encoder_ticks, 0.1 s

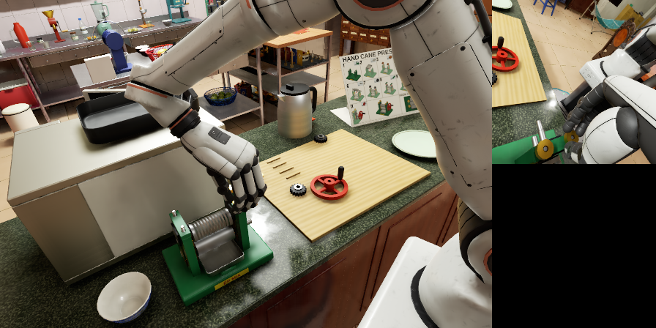R joints -14 28 91 -48 121 128, 510 61 189, -1 0 -100, -91 -42 0, 14, tips 14 48 175, 32 79 177, 5 86 178, -17 79 173, -39 81 155. Torso joints 507. Base. Camera 124 412 626, 58 -59 -56, -75 -66 -9
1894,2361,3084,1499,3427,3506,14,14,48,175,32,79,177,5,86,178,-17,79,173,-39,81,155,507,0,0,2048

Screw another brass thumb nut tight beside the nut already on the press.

1893,2363,3082,1498,3430,3507,0,34,83,161,29,63,171,6,71,172,-17,78,173,-39,82,155,507,0,0,2048
